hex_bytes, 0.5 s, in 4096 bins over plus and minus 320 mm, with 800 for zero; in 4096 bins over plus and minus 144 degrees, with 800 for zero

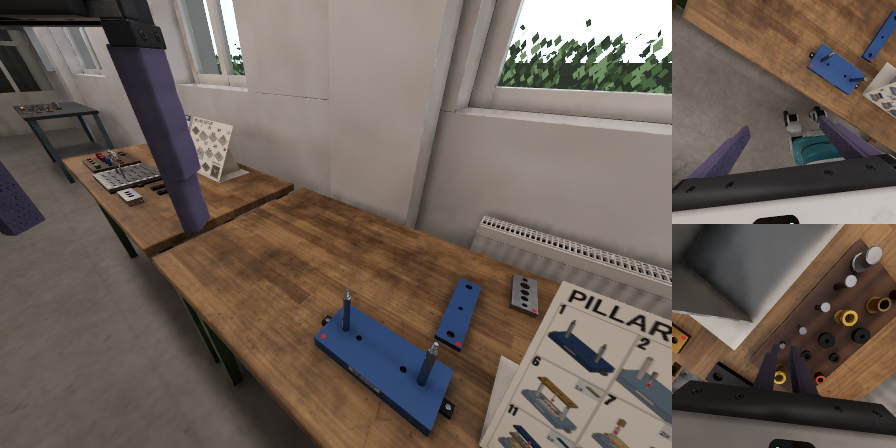R 651 451 135, 0 100 0, 9 0 100, 21. L -183 99 165, 0 100 0, 100 0 2, 128. Base. Camera 528, 0 55 84, 100 0 0

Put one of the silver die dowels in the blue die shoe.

7FF7E58DE807800807FFF800800800800800800000800800800
